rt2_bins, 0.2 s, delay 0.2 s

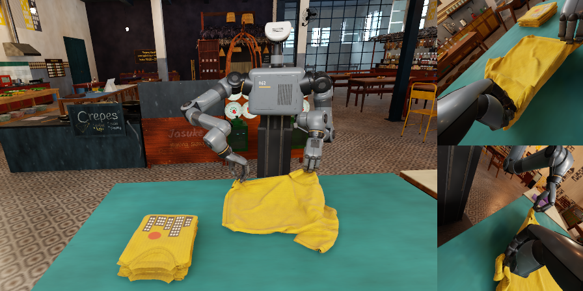R 479 -136 870, -1 -1 -100, -35 94 0, 0, tips 18 44 121, 25 58 124, 6 60 124, -13 54 121. L 398 158 904, -20 -6 -98, -98 3 20, 0, tips 15 -47 121, 24 -56 125, 6 -58 125, -13 -50 121. Base. Camera 1487 41 1367, -92 -24 -32, -24 97 -3

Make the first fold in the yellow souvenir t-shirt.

0 127 127 126 128 130 128 255 128 128 128 128 128 128 128 128 128 128 128 128 125 128 125 127 131 125 255 128 128 128 128 128 128 128 128 128 128 128 128 128 128 128
